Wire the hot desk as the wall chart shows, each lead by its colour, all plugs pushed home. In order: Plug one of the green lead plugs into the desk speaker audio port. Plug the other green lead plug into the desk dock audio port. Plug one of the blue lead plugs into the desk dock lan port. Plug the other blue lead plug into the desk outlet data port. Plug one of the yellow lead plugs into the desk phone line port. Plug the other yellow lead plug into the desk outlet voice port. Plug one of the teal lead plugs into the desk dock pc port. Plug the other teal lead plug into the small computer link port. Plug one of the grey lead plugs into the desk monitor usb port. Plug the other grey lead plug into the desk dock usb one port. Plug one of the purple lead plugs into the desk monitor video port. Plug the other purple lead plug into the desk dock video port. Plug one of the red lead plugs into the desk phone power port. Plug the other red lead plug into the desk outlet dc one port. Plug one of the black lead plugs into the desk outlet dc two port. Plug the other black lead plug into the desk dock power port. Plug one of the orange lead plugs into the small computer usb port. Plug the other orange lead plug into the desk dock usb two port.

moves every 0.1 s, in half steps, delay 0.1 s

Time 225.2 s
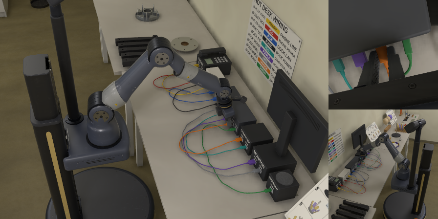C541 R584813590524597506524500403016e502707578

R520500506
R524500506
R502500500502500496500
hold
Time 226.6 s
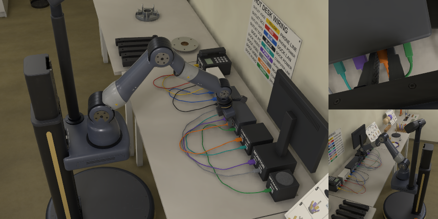C541 R585814590525596507524500403016e502707578

R498498500500500500500
hold
R498492500
R498482498
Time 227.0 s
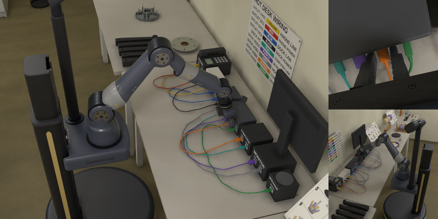C541 R585814590525597506524500403024e502707578

R490462496500500500504
R476440492
R456422487500500500512
R434414481
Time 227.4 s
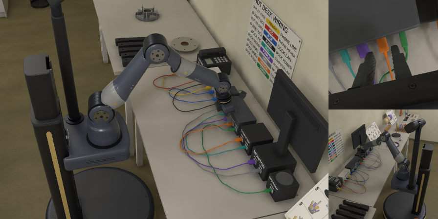C541 R581804589525597506524500403032e497703578

R424414479500500500510
R422420479
R432432481500500500504
R452452487
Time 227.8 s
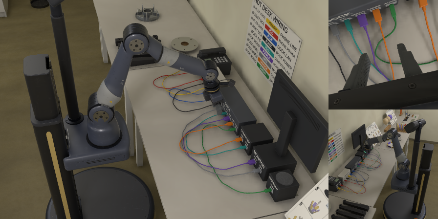C541 R565786585526596507524500403050e478690574

R472474493
R490490498
R498498500
hold
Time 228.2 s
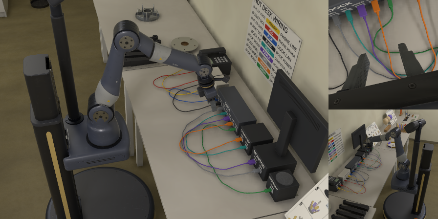C541 R560781583526596507524500403050e470687573

hold
hold
hold
hold
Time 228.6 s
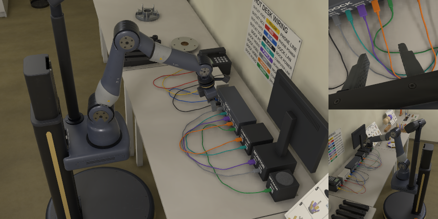C541 R560781583525597506524500403050e470687573

hold
hold
hold
hold
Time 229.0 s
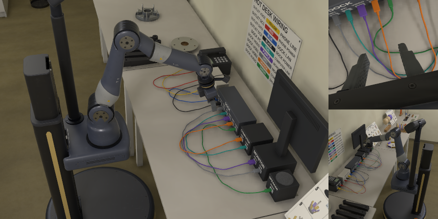C541 R560781583525597506524500403050e470687573

done
